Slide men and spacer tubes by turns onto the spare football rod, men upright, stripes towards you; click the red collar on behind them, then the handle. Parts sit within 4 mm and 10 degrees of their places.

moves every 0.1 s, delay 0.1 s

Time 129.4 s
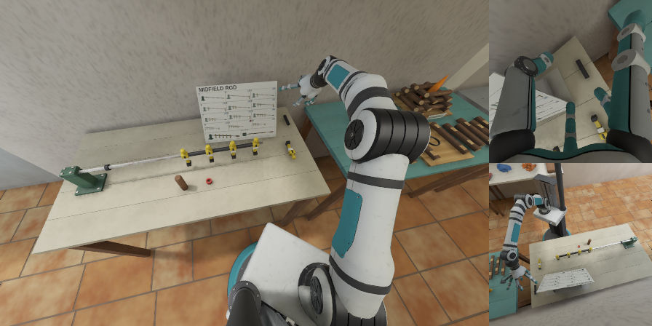C557 R576627434490580559513560421107t500437652i597468642m536549652r464549653l402468640e568558297

Rt500488496l506502503
hold
hold
Rt500500501
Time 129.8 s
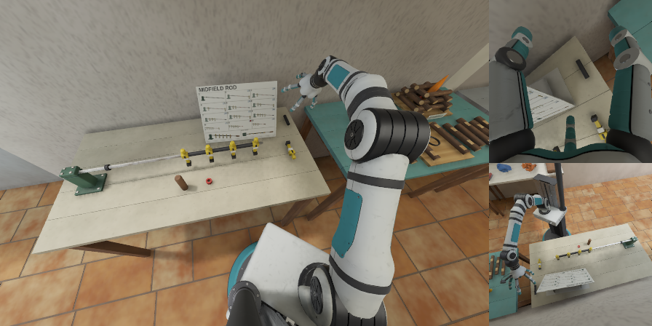C557 R576627434490580559513560421158t500410646i585472647m552573647r447572647l414472647e568558297

R500500499t500510500i497501500m498497500r502497500l504501500
R500502500t500513500i493502500m496494500r504494500l507502500
R500504501i491503500m494492500r506492500l509503500
R501506502t500508500i490503500m494491500r506491500l510503500
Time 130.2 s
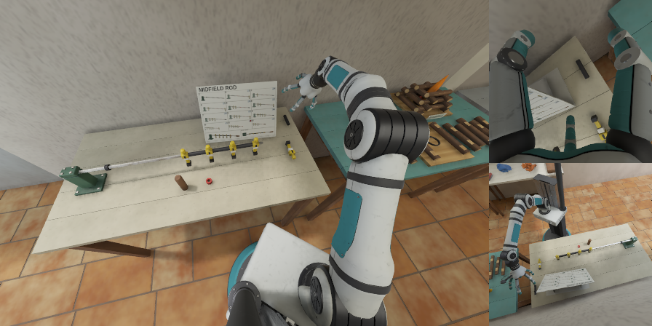C557 R575628435490580559513560421154t500418647i582473647m551570647r449570647l418473647e568558298

R501506503t500506500i490503500m494491500r506491500l510504500
R502507504t500505500i489504500m494491500r507491500l510504500
R503507504t500505500i489504500m493491500r507491500l510503500
R505508505t500505500i489504500m493491500r507491500l510503500
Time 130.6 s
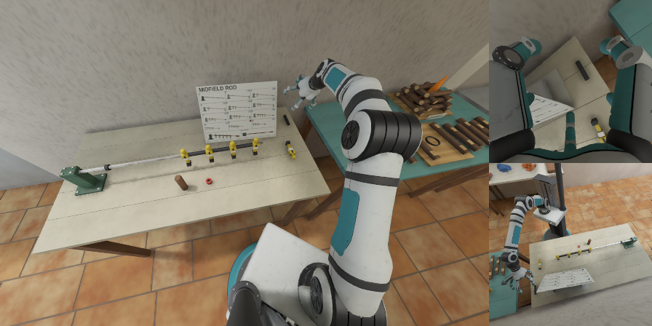C557 R576631436490580559513560421130t500427647i570477647m543559647r457559647l430477647e568561300

R505508506t500506500i490503500m493491500r507491500l510503500
R505510507t500507500i489503500m493491500r507491500l510503500
R505510508t500508500i489504500m493490500r507491500l511504500
R504512508t500508500i489504500m493490500r507490500l511504500
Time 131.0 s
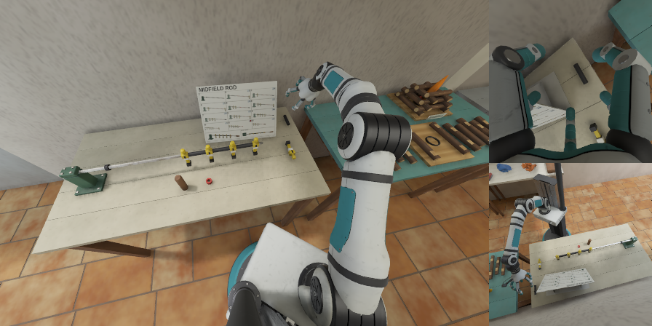C557 R578635440490580559513560421108t500433647i557481647m535549647r465548647l441481647e569565303

R501514508t500509500i489504500m493490500r507490500l511504500
R499515507t500509500i489504500m493490500r507490500l511503500
R497516506t500509500i488504500m493491500r507491500l511503500
R496516504t500510500i495502500m497496500r503496500l507502500
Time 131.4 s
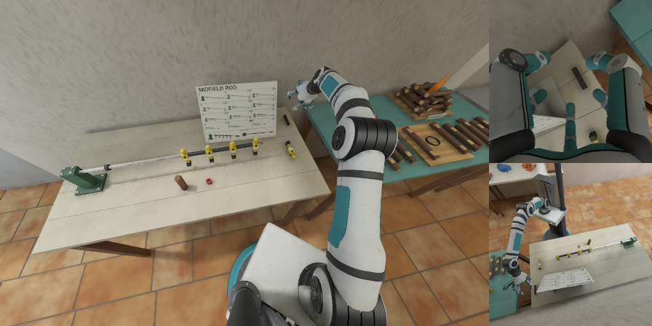C557 R578642443490580559513560421083t500444647i545486647m527538647r473537647l454485647e570571307

R495516504t500510500i495501500m497496500r503496500l506502500
R495516504t500511500l504502500
R495516504t500503500i494502499m497495499r503495499l506502499
R495515503t500512496i481506493m489484493r511485493l519506493
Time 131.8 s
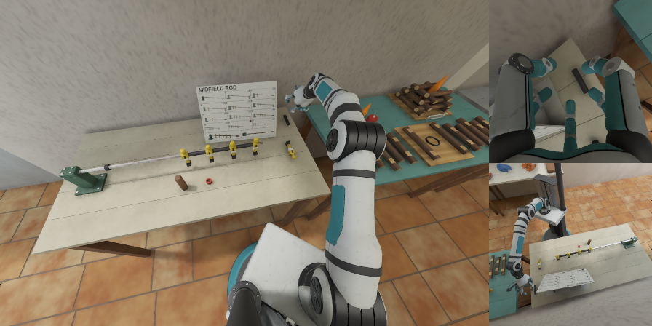C557 R576649446490580559513560421065t500456647i538488647m523532647r477532647l462488647e569576310

R495515503t500502500i499500500m500500499r500500499l501500500
R496515503t500503500i499500500m499499500r501499500l502501500
R496514503i510497503m506508503r494508503l491497503
R497512502
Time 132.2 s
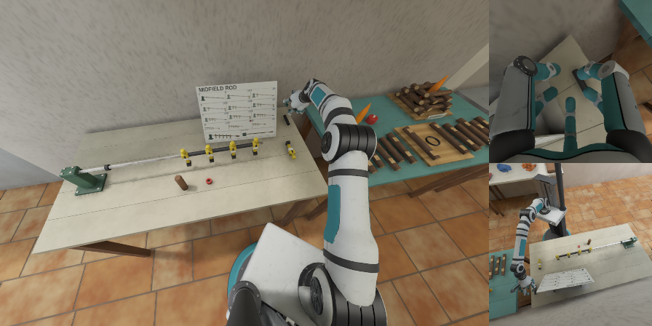C557 R574656448490580559513560421052t500462646i530490645m519526645r481526645l469490645e569581312

R497512502i504499501
R498510502
R498509502
R499508501
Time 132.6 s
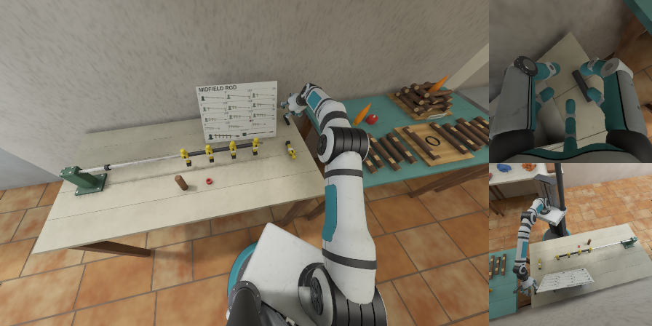C557 R573662450490580559513560421059t500462646i536488647m522530646r478531646l465488647e568586314

R499507501
R499505500
R499504500
R500504500
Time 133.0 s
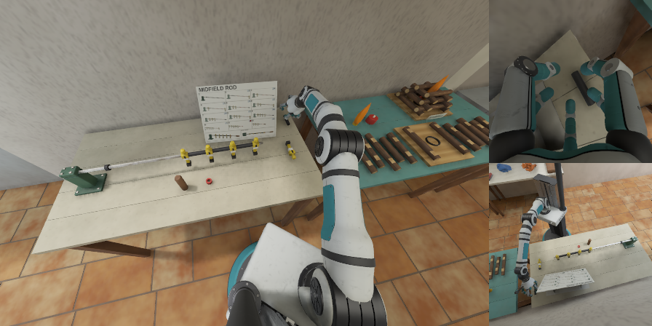C557 R572665451490580559513560421060t500462646i536488647m522530646r478531646l464488647e568588315

R500503500
R500500499
hold
hold
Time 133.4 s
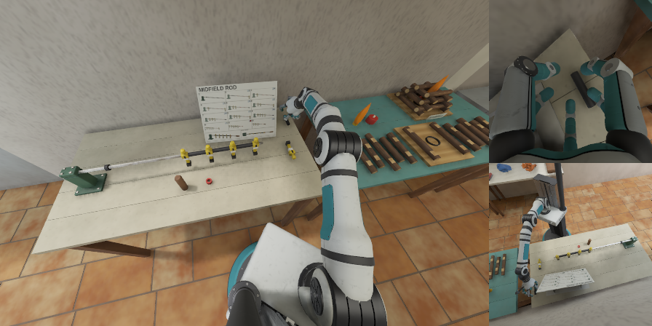C557 R572667451490580559513560421060t500462646i536488647m522530646r478531646l464488647e568590316

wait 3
R500498498
R500497498
hold
hold
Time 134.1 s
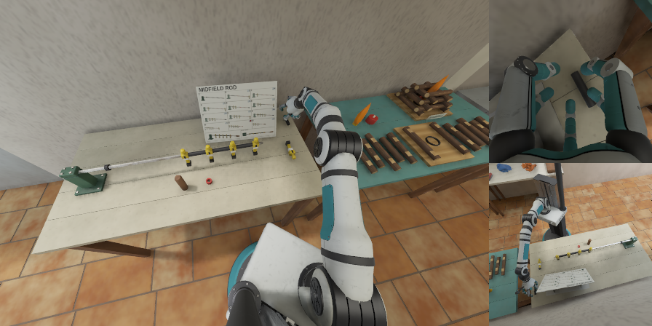C557 R572667451490580559513560421060t500462646i536488647m522530646r478531646l464488647e568590316

hold
R501511501
R501523503
R501527504
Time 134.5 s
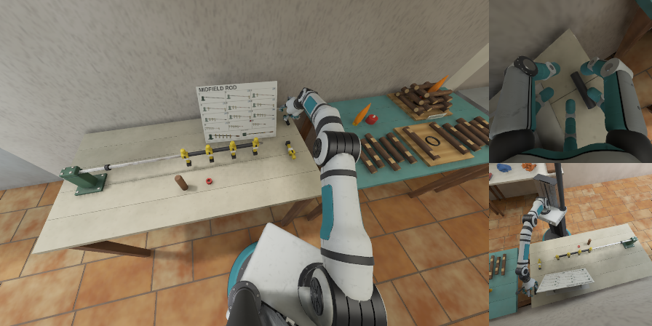C557 R572670452490580559513560421060t500462646i536488647m522530646r478531646l464488647e568591316

R500520504
R500511501
hold
hold
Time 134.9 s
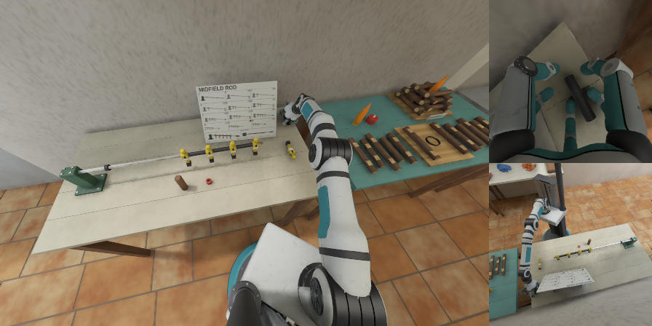C557 R572678453490580559513560421060t500462646i536488647m522530646r478531646l464488647e568600318

R500499497t500501500i498501500m499500500r500499500l501501500
R500500496t500504500i495502500m497497500r502497500l505502500
R500501496t500508500i492503500m495494500r505494500l508503500
R501500496t500510500i490503500m494491500r506492500l511503500
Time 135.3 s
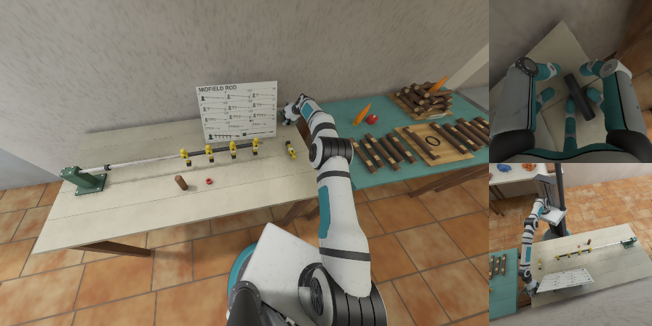C557 R572678453490580559513560421056t500464646i533489647m521529646r478529646l467489647e568599318

Rt500511500i489503500m494491500r507491500l511503500
Rt500511500i488504500m493491500r507491500l512504500
Rt500510500i494502500m494492500r507491500l505502500
R500499498t500504501i494502500m500502500r499502500l505502500
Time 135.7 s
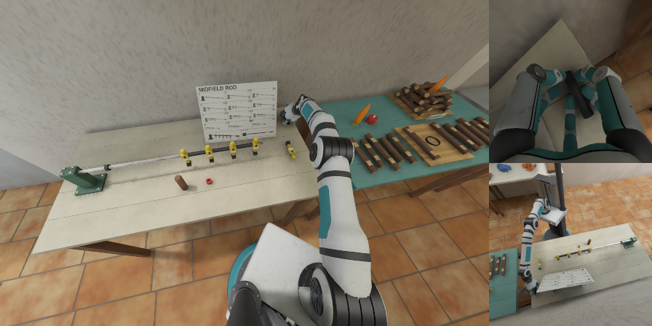C557 R572679452490580559513560421036t500475646i523493647m516521647r484521647l477492647e568598318

Rt500500499i498501499m497499499r503499499l502501499
Rt500501498i494502497m494496496r506496496l507502497
R500498499t500506496i490503494m491490494r510490494l510503494
Rt500508496i487504493m489487492r511487492l513504493
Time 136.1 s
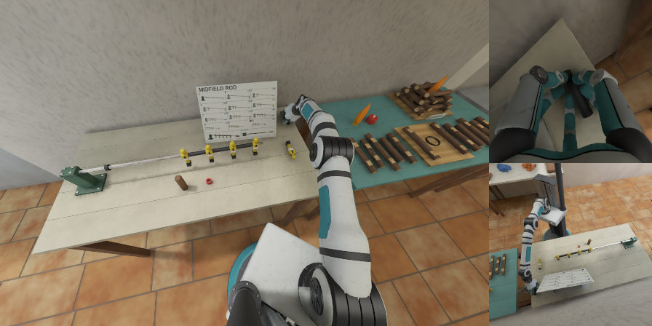C557 R572679452490580559513560421028t500480645i516495645m515517646r484518647l484495645e568598318

hold
R500496498i495502497m489494495l505502497
R501487496501501500500r510495495
R501477493502502501500t500496502i503499502m495502500r505502500l497499502
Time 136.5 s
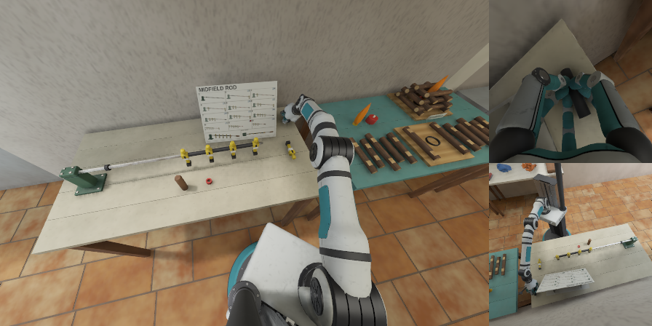C557 R572678452490580559513560421018t500486643i510497642m515511644r485512644l490497642e568598318

R500471488502504505500t500495503i505498503m496504501r504503501l495498503
R499472485503506508500r504503500
R499475482504509510500t500501500i499501499m492498497r508498497l501501499
R499478480505511511500t500506497i492503495m489492494r511492494l508503495
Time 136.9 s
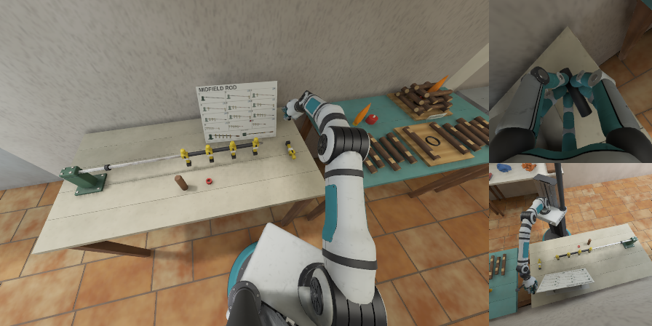C557 R571667448488576564502564423024t500482645i513495644m515514646r484515646l486495644e568584314

R498480477506514512500r511492494
R496482474505515511500m490494494
R494484471504517510500
R494485468504518508500t500496502i504499502m495503499r505502499l497499502
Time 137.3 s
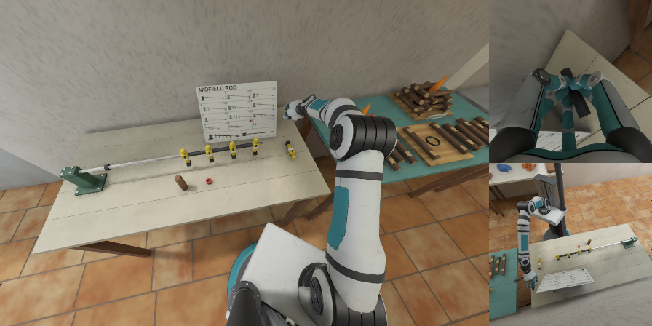C557 R570660440489570571479568430018t500486643i509497642m515511644r485512645l490497642e567568305

R493487467504518506500t500494503i505498503m496504501r504503500l495498503
R492490467503517505500t500495502
R491492466501518504500t500501499i499500499m492498497r508498497l501500499
R489494462500519502500t500506497i492503495m489492494r511492494l508503495
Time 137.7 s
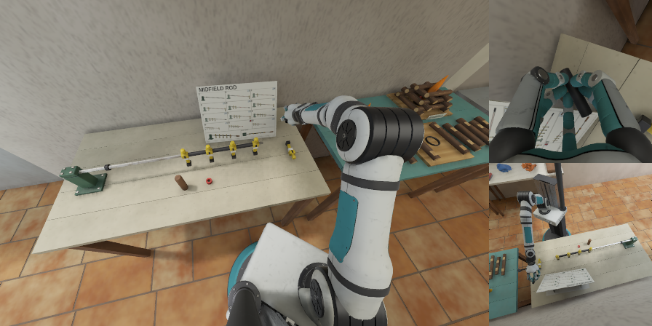C557 R567653426504565576453568444025t500481645i513495644m515514646r484515646l486495644e562555296

R487496459498520500500t500506497
R485498457497522500500m490494494
R482498456495525499500
R479499455493527498500t500498501i501500501m493500498r507500498l499500501
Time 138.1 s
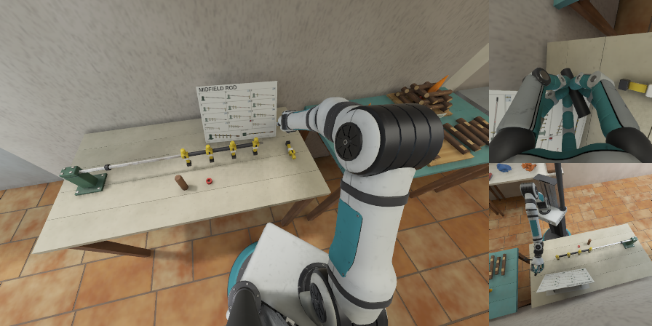C557 R563652411523566572439567458018t500486643i509497642m515510644r485512645l490497642e555547287

R476501456490528499500t500495503i505498503m496504501r504504500l495498503
R474502459487530500500t500495502
R474503466484529502500t500499500i501500500m493500498r507499498l499500500
R475503473484525504500t500505497i494502496m490494494r510493494l507502496
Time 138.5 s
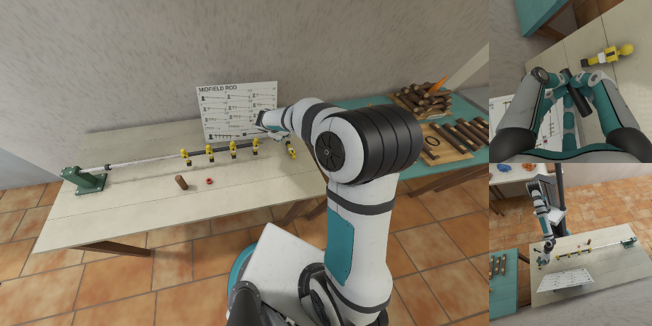C557 R554652393548574547426563477023t500482645i512496644m515513646r484515645l487496644e545545283

R477502481487518505500t500506497i492503495m489493494r511491494l509503495
R479500487491510504500l507502496
R486499493495504502500r510495495l504502497
Rt500497502i502500502m494501499r506501499l498500501
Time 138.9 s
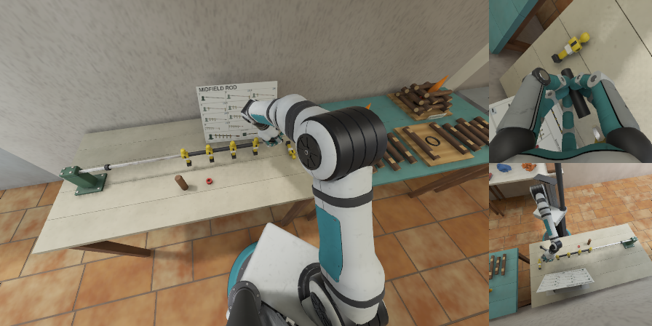C557 R544654382553583518418555487018t500486643i509497642m515511644r485511644l490497642e540550287

Rt500495502i505498503m496504500r504504500l495498502
Rt500495502l495498503
R500499499t500499500i501500500m493500498r507499498l499500500
Rt500505498i493502496m490493495r510493495l507502497
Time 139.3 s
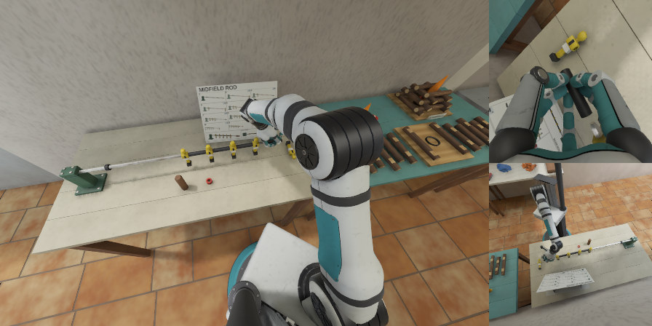C557 R543654382553583517417555487024t500482645i513496644m515514645r484515645l487496643e539550288

Rt500506497i492503495m489492494r511491494l509503495
Rl507502496
Rr510495495
Rt500499500i499500500m492499497r508498497l501500499
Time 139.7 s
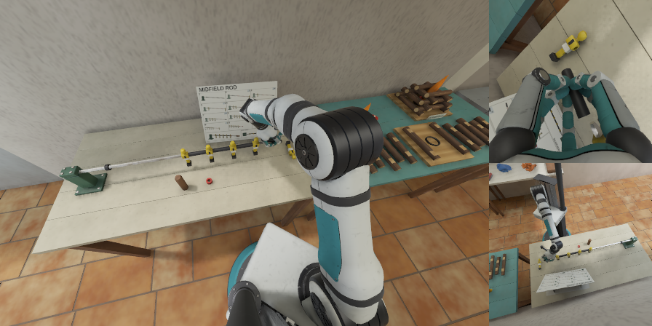C557 R543654382553583517417555487018t500486643i509497642m515511644r485511644l491497642e539550288

Rt500495503i505498503m496504500r504504500l494498503
R499499499501501499500
R496499498502501495500t500498501i502500501m493501498r506501498l498500501
R492499497502501492500t500504498i495502497m490494495r510494495l506502497
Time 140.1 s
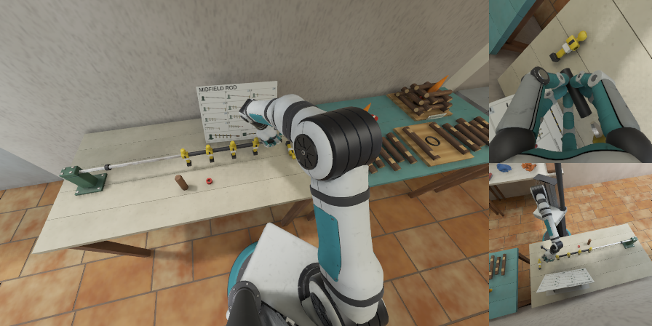C557 R543654382553583517418555488023t500482645i512496644m515513645r484514645l487496644e539551288

R491498496502501490500t500506497i492503495m489492494r511492494l509503495
R491498496502501491500
R491499497502501494500m490495495l504502497
R489499496t500501499i497501498m490497496r510496496l503501498
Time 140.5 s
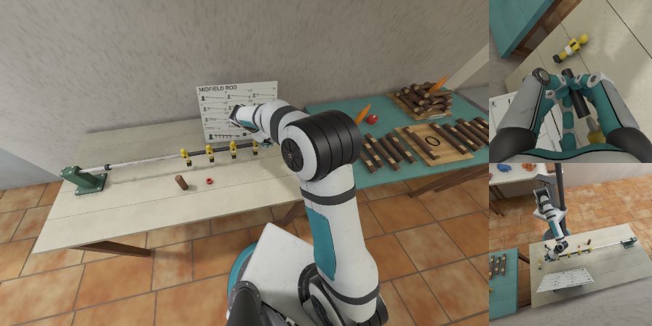C557 R539654381564574518426566491018t500486643i509497642m515511644r485512644l490497642e535553289

R485499495t500495503i505498503m496504501r504504501l495499503
R477498494m496505501
R469498493t500496502i505499502r505504500l496499502
R466499492t500502498i497501498m492498497r509497496l503501498
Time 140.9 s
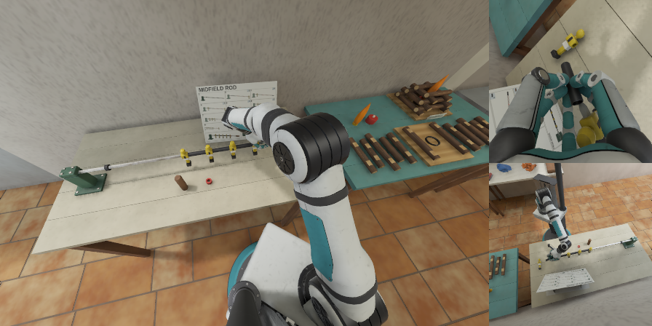C557 R533654380565573519427568491022t500483645i512496644m515512645r484513646l488496644e531555289

R465499492t500506496i491504495m491492494r509492494l509503494
R467499492t500508496i489504494m490492493r509492494l510504494
R471499493t500505498i493503497m491495496r508495496
R477499494t500499501i501500501m495500499r504500499l499500501
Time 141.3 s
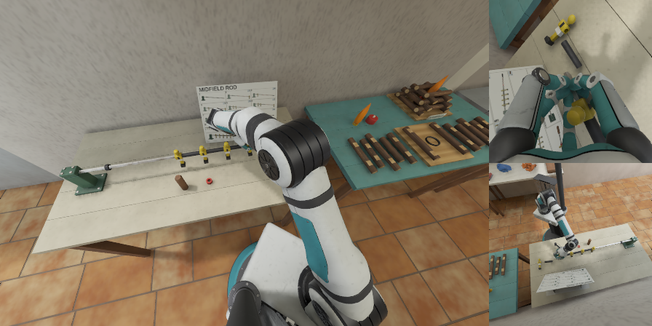C557 R518654377565573519427568491013t500487642i507497641m512509643r488510643l492497641e525558289

R487498496t500495503i506498504m498505502r502504502l494498504
hold
Rt500499501i504500502m497503500r503502500l497499502
Rt500504498i496502497m493497497r506497497l504502498
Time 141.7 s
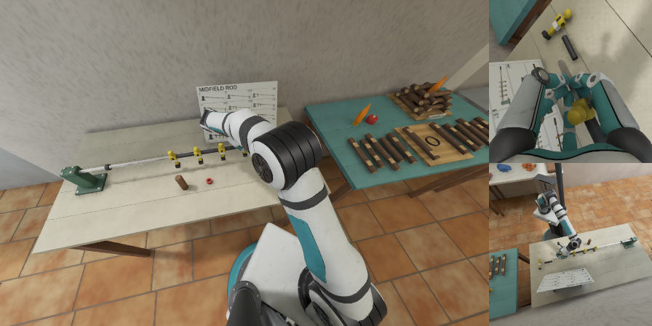C557 R513653376565573519427567491018t500483645i512495644m513511644r488512645l488496644e522559289

Rt500505497r507496496l506502496
Rt500498500i502500500m498502500r502502499l498499500
Rt500486502i516495503m505512502r496512501l484495503
Rt500481503i522493504m508517503r492516503l477493505
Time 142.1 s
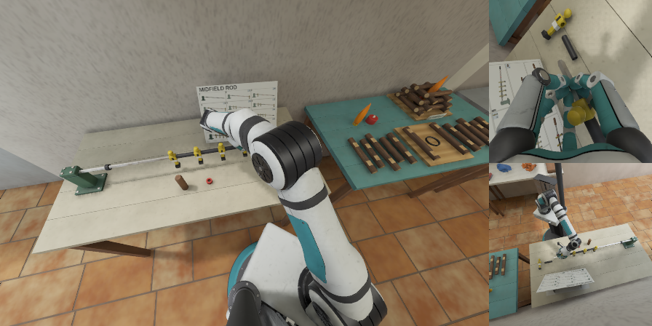C557 R513654376565573519427567491016t500484644i511496643m513510644r488511644l490496642e522559289

Ri519494503m508518503r492517503
Rt500492501m506513502r493512502
Rm502505501r497505501
Rm500501500r500501500
